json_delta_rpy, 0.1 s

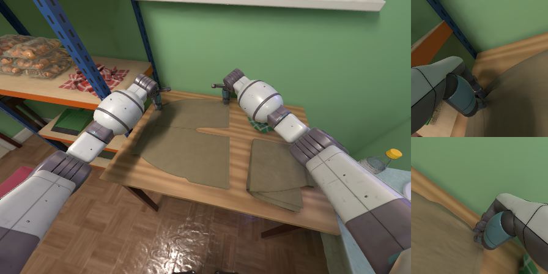R 981 -128 792, 5 0 -100, 99 -10 5, 0, tips 21 46 153, 30 62 155, 4 60 153. L 929 290 792, 4 1 -100, -95 -31 -4, 0, tips 22 -39 152, 29 -57 153, 5 -53 151. Base. Head 0 52. Camera 209 0 1386, 62 0 -78, 0 -100 0

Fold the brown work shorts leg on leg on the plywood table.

{"right": {"position": {"x": -0.1, "y": 0.3, "z": 2.9}}, "left": {"position": {"x": -0.1, "y": 0.0, "z": 1.5}}}
